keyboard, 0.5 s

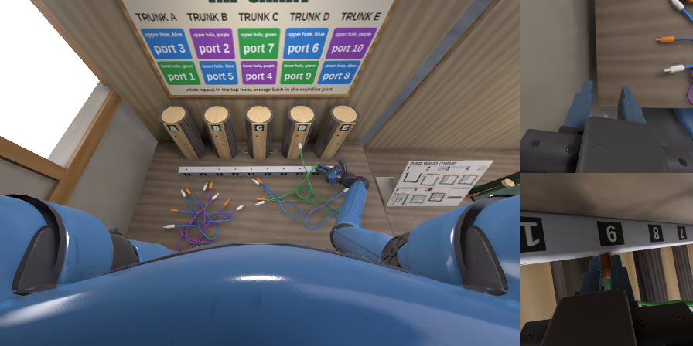R 321 824 466, -56 51 66, -76 0 -65, 15. L -549 645 111, -22 84 50, 92 35 -19, 35. Base. Head 0 62. Camera 1738, 0 88 47, 100 0 0

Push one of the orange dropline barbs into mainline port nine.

R> s1 z15
